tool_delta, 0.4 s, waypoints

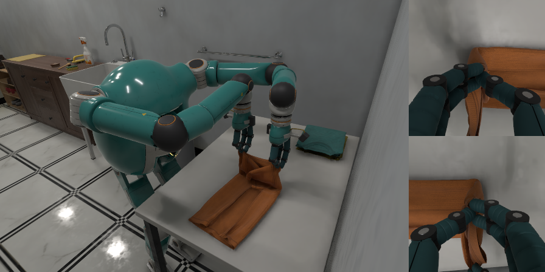R 108 496 758, 3 100 -3, 63 0 78, 0, tips 0 -10 144, 12 -1 145, -12 1 145. L 210 499 662, 3 100 -3, -64 0 -77, 0, tips 0 7 143, 12 0 145, -12 -2 147. Base. Camera 1408, -3 50 87, 100 6 0

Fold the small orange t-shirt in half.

R499460485501498500500t500529482i500477485m500478486 L501537486500503500501t500472481i500522486m500526483 B500500500
